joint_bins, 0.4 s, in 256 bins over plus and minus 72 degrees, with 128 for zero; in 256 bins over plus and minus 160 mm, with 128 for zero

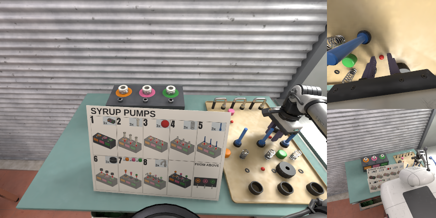R joints 83 95 -98 72 -83 84 -110, 662 -463 27, 0 0 -100, 99 14 0, 30. Torso joints 671. Base. Camera 253 2 567, 72 2 -69, 2 -100 0

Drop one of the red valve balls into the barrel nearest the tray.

128 127 127 128 128 127 128 4 128 128 128 128
